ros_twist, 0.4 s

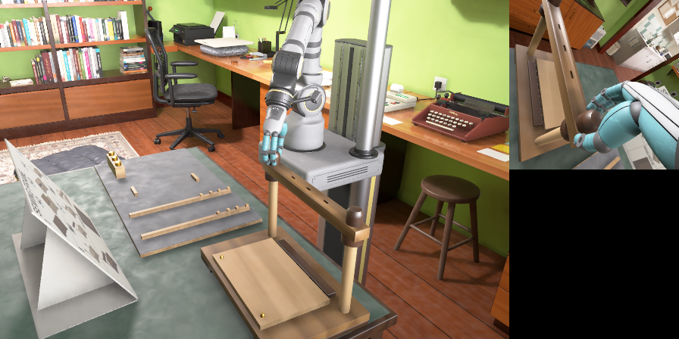R 357 301 243, -1 -1 -100, 80 59 -2, 37, tips 13 15 104, 20 63 105, 6 64 105. Base. Camera 830 1055 620, -44 -79 -42, -87 49 0

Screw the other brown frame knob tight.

twist: {linear: {x: 0.000, y: 0.001, z: 0.001}, angular: {x: -0.01, y: -0.01, z: 0.09}}
gripper: {position: 0.022}
thumb: {thumb_x: 0.000, thumb_y: 0.003, thumb_z: 0.000}
index: {index_x: 0.000, index_y: -0.012, index_z: 0.001}
middle: {middle_x: 0.000, middle_y: -0.009, middle_z: 0.000}
cmd_vel: {linear: {x: 0.000, y: 0.000}, angular: {z: 0.000}}
